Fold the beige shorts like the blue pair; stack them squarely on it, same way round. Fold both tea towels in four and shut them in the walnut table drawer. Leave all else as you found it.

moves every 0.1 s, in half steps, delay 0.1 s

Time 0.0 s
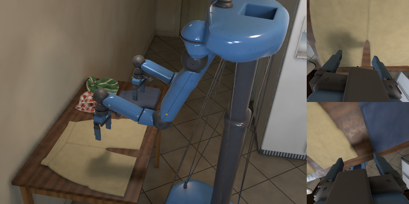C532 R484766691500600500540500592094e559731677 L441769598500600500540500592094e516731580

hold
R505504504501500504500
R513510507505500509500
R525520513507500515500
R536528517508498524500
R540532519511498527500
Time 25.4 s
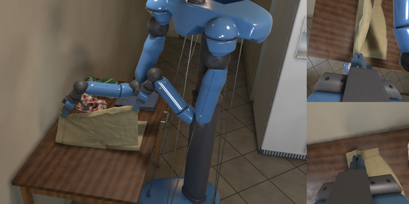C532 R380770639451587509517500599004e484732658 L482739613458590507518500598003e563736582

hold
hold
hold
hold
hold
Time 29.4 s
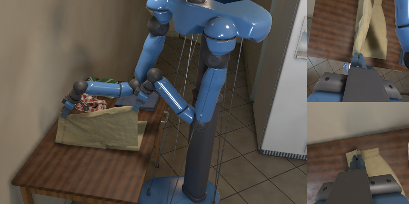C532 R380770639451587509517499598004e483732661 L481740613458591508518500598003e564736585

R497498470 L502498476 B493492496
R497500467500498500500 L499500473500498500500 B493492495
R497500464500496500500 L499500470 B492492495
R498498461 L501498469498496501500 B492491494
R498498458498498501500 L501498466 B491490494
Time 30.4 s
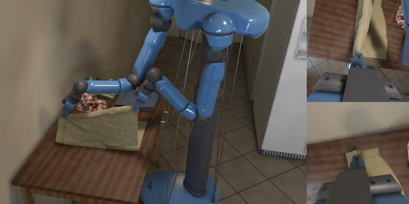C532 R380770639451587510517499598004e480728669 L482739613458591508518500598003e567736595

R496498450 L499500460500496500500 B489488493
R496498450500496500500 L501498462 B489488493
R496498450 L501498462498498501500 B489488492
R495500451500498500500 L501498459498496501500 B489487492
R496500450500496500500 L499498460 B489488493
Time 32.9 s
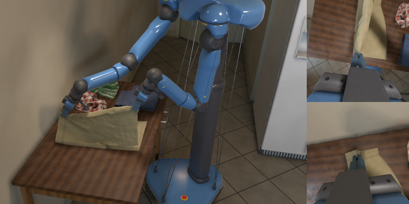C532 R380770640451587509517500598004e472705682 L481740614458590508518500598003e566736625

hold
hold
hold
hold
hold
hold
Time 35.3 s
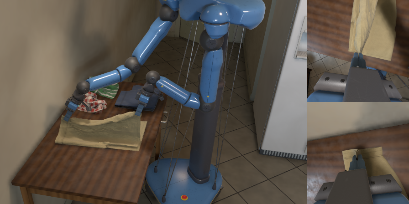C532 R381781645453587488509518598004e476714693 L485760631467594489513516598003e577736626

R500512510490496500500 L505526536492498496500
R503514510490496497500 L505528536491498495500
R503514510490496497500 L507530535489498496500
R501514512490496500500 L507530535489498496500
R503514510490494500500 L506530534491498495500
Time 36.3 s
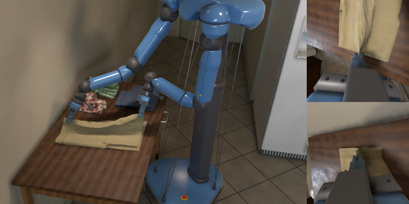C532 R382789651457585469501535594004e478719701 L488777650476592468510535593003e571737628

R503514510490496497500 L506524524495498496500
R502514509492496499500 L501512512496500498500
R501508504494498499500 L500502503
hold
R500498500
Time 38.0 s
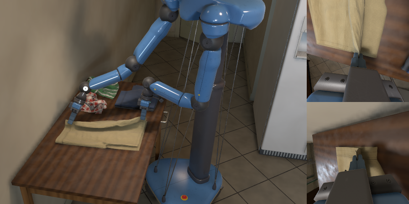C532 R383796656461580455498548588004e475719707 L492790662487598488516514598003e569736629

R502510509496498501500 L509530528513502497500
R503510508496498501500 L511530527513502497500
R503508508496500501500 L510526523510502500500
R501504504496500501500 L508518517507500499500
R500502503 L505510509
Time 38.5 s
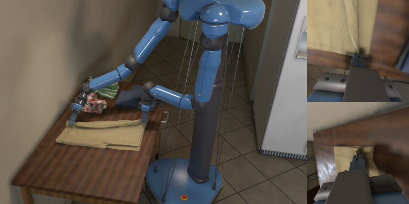C532 R383799658462578451496552585004e475719708 L494798669489599500517502598003e570737629

hold
hold
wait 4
R500498500500500500526 L502500499500500497527
hold
hold
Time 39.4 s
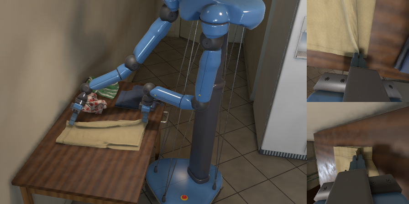C532 R383799658462578450496553585004e475719709 L494800671489599502517500599003e569736629

L504498499
hold
R502500499
L500500500
hold
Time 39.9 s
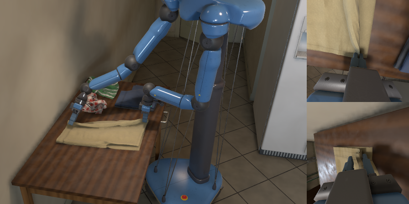C532 R383799658462578450496553585030e474719708 L495799671490599502517500599012e569737629

hold
hold
hold
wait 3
R501500502506502501500
R501502502512504499500 L501502502501502502500
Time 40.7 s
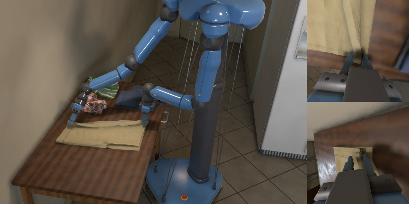C532 R383799658462578451496552585030e474719708 L495799671490599502517499599030e569736629

R502504503516506498500 L501506502503502500500
R501502504520508497500 L501508502504500499500
R502502506525508496500 L500506503506500501500
R501502507525508496500 L500504503506502501500
R501502507522508496500 L501504502504502499500
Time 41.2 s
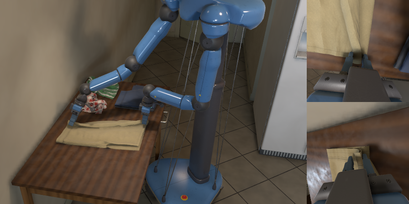C532 R384800659462587468503535593030e475718705 L495801671490599506518496598030e570737629

R501500507522508496500 L501502504504500499500
R501500512520508497500 L501500512509500498500
R502500519519506498500 L502500519514502499500
R505500529516506498500 L505500529516502498500
R507500538516506498500 L506500541516502498500
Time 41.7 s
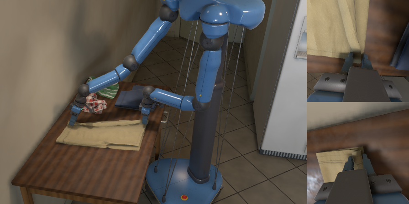C532 R384800663463592488511517598030e473715700 L495802674492599515519487597030e570737628

R508500542516506498500 L507500548516502498500
R506498544513506497500 L508500547516502498500
R507500538513506497500 L507498538516502498500
R508498529513504497500 L508496529515502496500
R508490519509502498500 L506492521510500497500
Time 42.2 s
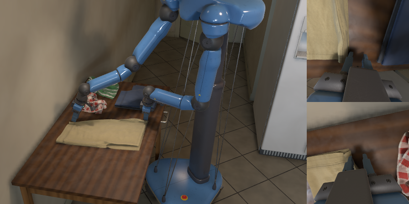C532 R386800674466594503517503599030e475718702 L497802686495595530521472594030e569737629

R505482514 L505486514507500499500
R507472509 L505476509
R509466508 L505470506503500500500
R506468505 L504472505
R504476502 L501480502502502499500
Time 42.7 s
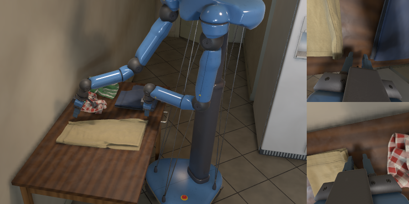C532 R388794677466594506517500598030e479721704 L499796689495594535520467592030e570737629

R502488499 L498488501
hold
R500500500
hold
hold
hold
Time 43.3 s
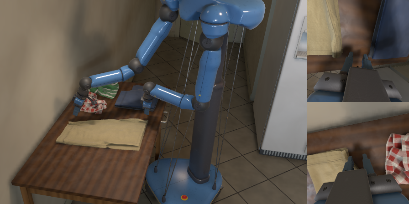C532 R388791677466594506517500598030e481722705 L498794689496594535521466592030e570737629

R509490498502492499540 L497488490497498500540
R518478496505484496540 L493476478493498498540
R526466495505476494540 L489462466488500497540
R532456493507470492540 L487450457485500497540
R538456493507466492540 L486448453485498497540
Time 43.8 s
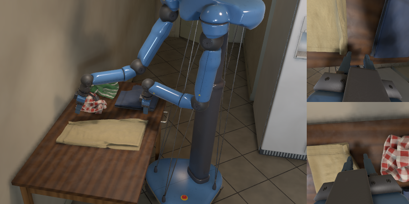C532 R393786677469595504503497600042e484724706 L496787684497596529520472594047e569736629

R536460495507466492540 L485454451485498497540
R535468496507466492531 L486462450484498495500
R534474494507466492500 L486470450485500497500
R532482493507468492500 L485478451489506499500
R531486494505466494500 L485486451493514501500
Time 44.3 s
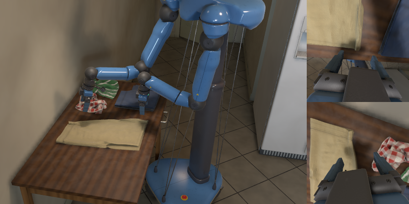C532 R403776675475597501470491595094e490727707 L492776670500599515519485597092e565736631

R530488497504466495500 L486490450496518501500
R532490495505466496500 L488488451496520501500
R531490494505466496500 L488488451497520502500
R530490497505466496500 L486490450497520502500
R529490495505464496500 L488490449496520501500
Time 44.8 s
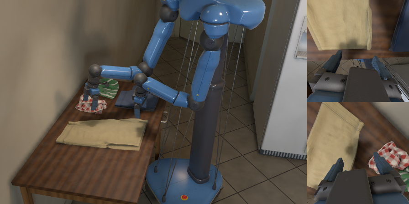C532 R411773673479598497440489579094e494729709 L488773656501599512536489593094e563736630

R529492495504464495500 L489490450496518501500
R530492497504466495500 L488492449497518502500
R529492498505466496500 L489492447497520502500
R529492498505466496500 L491492446496520501500
R530492497505466496500 L491494446496518501500
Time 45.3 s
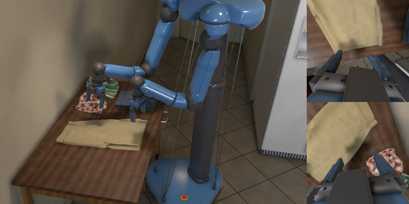C532 R419771672484599495416489553094e498731710 L485771641501600509553492584094e560736628

R528494496505466496500 L489494447497518502500
R528494496504466495500 L489494447497520502500
R526494498504466495500 L490496445496520501500
R527494499505466496500 L490498445496518501500
R527496499505464496500 L493496445497518502500
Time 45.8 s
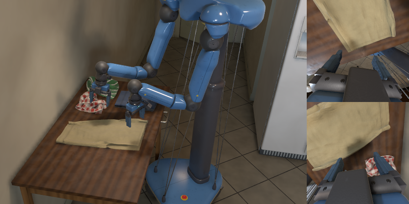C532 R427769671490599495403491522094e501732711 L482769626501600506568495573094e557735627

R527496499505464496500 L493496445497520502500
R526496498505466496500 L491496443497520502500
R526496498504466495500 L493496442496518501500
R524498499504466495500 L495496441496518501500
R523498500505466496500 L493494442497520500500
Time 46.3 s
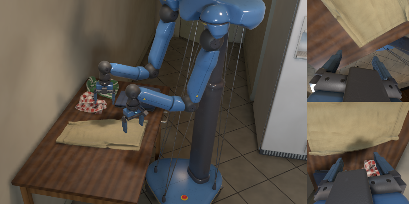C532 R435768671496600496401495488094e503733711 L479769610500600503581498559094e554735624

R524498502505466496500 L493494442497520500500
R521498501505466496500 L496498442497518502500
R518498501503472498500 L496498452497514502500
R513498500503482498500 L497500467497510500500
R506500501502490499500 L499500483
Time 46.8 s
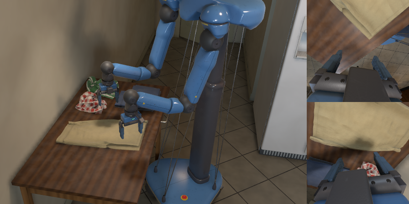C532 R440768671499600499409499459094e505733711 L478768595500600501589500545094e550733620

hold
hold
hold
hold
hold
B501505493
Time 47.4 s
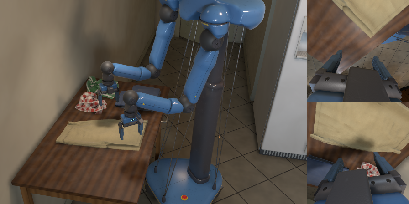C532 R441768671499600500410499456094e506733711 L478768594500600500590500544094e549733619

B504512481
B507521468
B510529457
B512536447
B514541439
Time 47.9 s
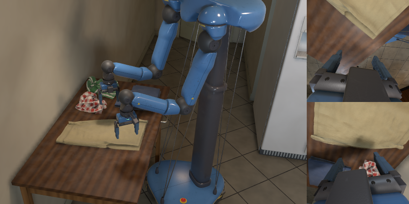C532 R441768674499600499406499465094e509733708 L471768595500600500594500535094e545733612

B516544433
B518546429
B518547426
B517547427
B517545431
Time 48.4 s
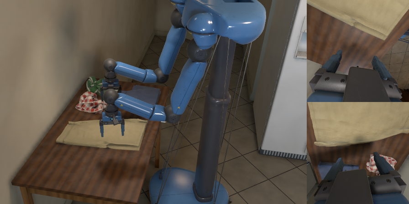C532 R444768680499600500400499491094e518733696 L451768596500600500600500510094e527733594

B515541437
B513536444
B510530453
B508523465
B505515477
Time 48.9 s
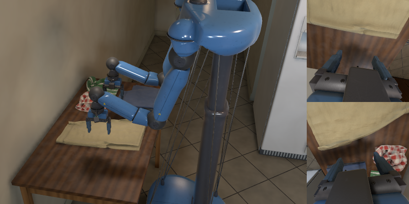C532 R447768686499600500401499514094e523733684 L434768601500600500599500486094e508733583

B502507489
hold
hold
R500508490 L505506516 B500500500
R493518475 L505518529
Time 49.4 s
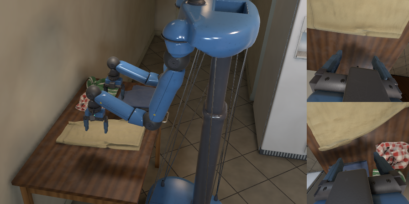C532 R448768687499600500402499518094e524733681 L432768604500600500598500482094e505733581

R489530463 L504530540
R488538456 L505538549
R491544456 L506542551
R492546463 L507544545
R494546469 L507546538
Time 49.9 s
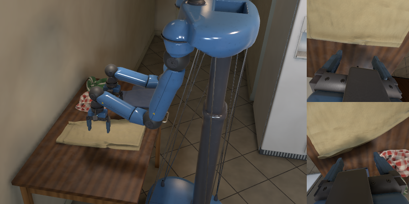C532 R445777677500600500402500518094e524733679 L433777615500600500598499482094e505733584

R495548474500498500500 L505548532
R496552478 L502552522
R495554484 L503554513
R497556490498500501500 L502556509
R498558491 L503558508
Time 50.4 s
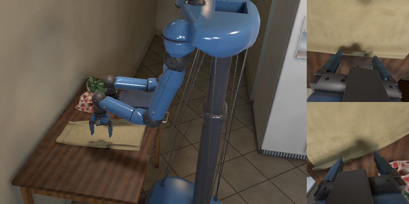C532 R443791671500600501402500518094e523733677 L435791623500600500598500482094e505733586

R501548494 L502548506
R500534497 L501534502
R502518499 L500516500
L500504500
hold
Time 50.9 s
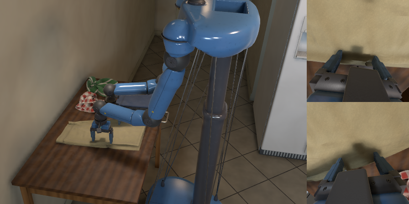C532 R443803669500600500402500518094e522733677 L435802624500600500598500482094e504733586

hold
hold
R500502500 L502502499
R500506500 L502504499
R500508500 L500506500
R500506500
